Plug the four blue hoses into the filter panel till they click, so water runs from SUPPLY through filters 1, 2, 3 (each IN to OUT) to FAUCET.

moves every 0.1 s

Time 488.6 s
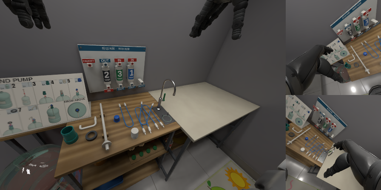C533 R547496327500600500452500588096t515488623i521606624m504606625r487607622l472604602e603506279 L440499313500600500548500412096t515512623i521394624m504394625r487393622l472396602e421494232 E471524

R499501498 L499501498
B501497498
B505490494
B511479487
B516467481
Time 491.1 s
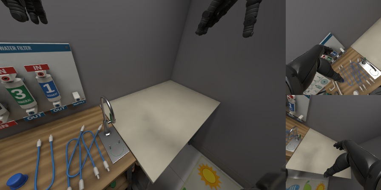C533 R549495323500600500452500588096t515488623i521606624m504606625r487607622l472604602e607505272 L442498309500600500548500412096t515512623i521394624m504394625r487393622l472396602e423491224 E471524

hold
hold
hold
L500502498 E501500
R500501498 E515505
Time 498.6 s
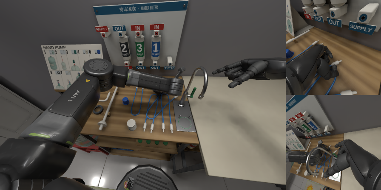C549 R568559318415552496513528595072t515488623i515606624m506544574r490540566l479539560e625524215 L525614359531587538578500437015t517474606i517432608m506456574r490460566l478461559e454551315 E518539

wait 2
L500507500500502499500e504514500
L500513501500503499500e502523500
L500518501500503499500e502528499
L499516500e503525498
L498513499e505521497
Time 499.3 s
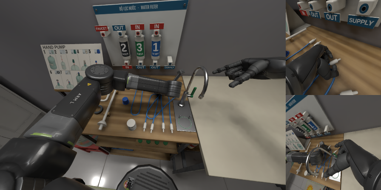C549 R568559317415552496513528595072t515488623i515606624m506544574r490540566l479539560e625524215 L525619360533587537576500434015t517474606i517432608m506456574r490460566l478461559e452557315 E518539

L498510499e505518497
Le506513498
L499505499
Ll501499501
hold
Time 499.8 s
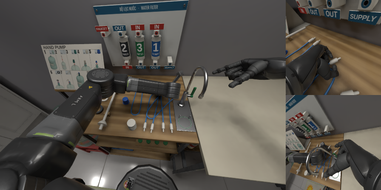C549 R568559318415552496513528595072t515488623i515606624m506544574r490540566l479539560e625524216 L525620360533587537575499434015t517474606i517432608m506456574r490460566l479461559e452561315 E518539

hold
Lt501499500
hold
Lt501495500i501505500
hold
Li501505500l499500500
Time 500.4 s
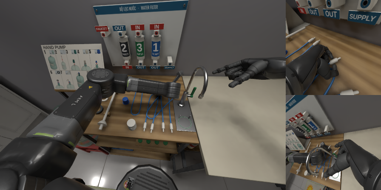C549 R568559318415552496513528595072t515488623i515606624m506544574r490540566l479539560e625524216 L525620360533587536575499434011t517472607i518436608m506456574r490460566l479461560e452561315 E518539

Lt500501500i500505500
Li500505500
Li500505500
Li501505500
Li501505500
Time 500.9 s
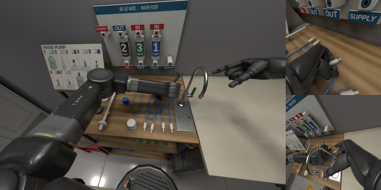C549 R568559318415552496513528595072t515488623i515606624m506544574r490540566l479539560e625524216 L525620360533587537576499434009t517473606i518442608m506456574r490460566l479461559e452561315 E518539

Lt500497499i500502498
Lt501492498i501505497m500500497r500500498l500500498
Lt501488496i502508495r500500497l501500497
L498504499t501488496i502509495m500500497l501499497
Lt500489495i501511494m500500497r500500497l501499497
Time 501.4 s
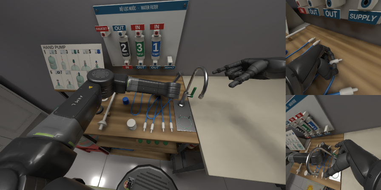C549 R568559318415552496513528595072t515488623i515606624m506544574r490540566l479539560e625524216 L525621360533587537575500434003t518468606i521444608m506456571r490460563l479460557e452561315 E518539

Li500512493m500500497r500500497
Lt500489495i499513493m500500497r500500497l500500498
Lt500489494m500500497r500500497l500500498
hold
Li500514492m500500497r500499497l500500498
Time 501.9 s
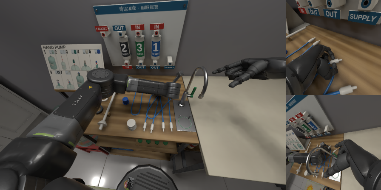C549 R568559318415552496513528595072t515488623i515606624m506544574r490540566l479539560e625524216 L525620360533587537575500434002t518467607i521443609m506456566r491460559l479460554e452561315 E518539

hold
Lm500499497l500499498
L498502498r499499499
L498499498
L498493498
L499485498r500499499
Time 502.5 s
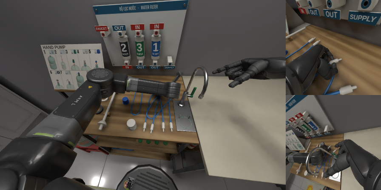C549 R568559317415552496513528595072t515488623i515606624m506544574r490540566l479539560e625524215 L525620360533587537576500434002t518467607i518443609m506455563r490458557l478458551e451560315 E518539

L499479498
L499477498
L499480499
L499486499
L499492499
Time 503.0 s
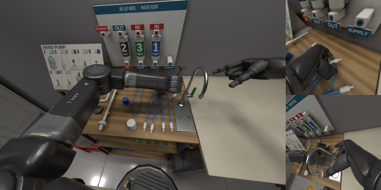C549 R568559317415552496513528595072t515488623i515606624m506544574r490540566l479539560e625524215 L525611360533587537576500434002t518467607i518443609m506455563r490458556l478458551e451556315 E518539

hold
hold
hold
hold
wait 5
L498501497
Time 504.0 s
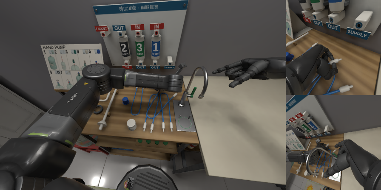C549 R568559317415552496513528595072t515488623i515606624m506544574r490540566l479539560e625524215 L525610360533587537576500434002t518467607i518443609m506455563r490458556l478458551e450556315 E518539

L497501497e506501499
hold
hold
hold
hold
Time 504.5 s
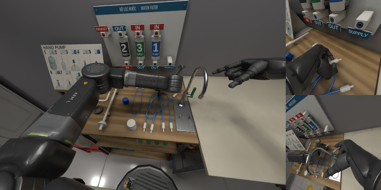C549 R568559318415552496513528595072t515488623i515606624m506544574r490540566l479539560e625524215 L525610360533587537576500434002t518467607i518443609m506455563r490458556l478458551e450555315 E518539

L494494499498500498500t501483490i504519487
L488487499496501496500t503478486i506524482
L480478499493501494500t503477485
L476473498491502493500i506524481
L473466498489502491500
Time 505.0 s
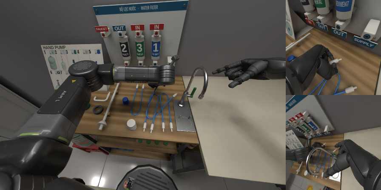C549 R568559317415552496513528595072t515488623i515606624m506544574r490540566l479539560e625524215 L518602359540587529574488434002t518467607i518444609m506455563r490458556l478458551e441552316 E518539

L473463498488502490500e465488498
L474459497488502489500e467487496
L476457497489501489500e471487495
L479456496489501489500
L483456495489501489500
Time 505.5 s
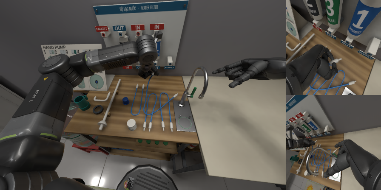C549 R568559317415552496513528595072t515488623i515606624m506544574r490540566l479539560e625524215 L508582358555582513568464437002t518466607i518444609m506455563r490458556l478458551e424545313 E518539

L488454494489501490500
L493454493490501490500
L496453492491500490500
L498454492492500489500e506487500
L498454492493498489500e507486500
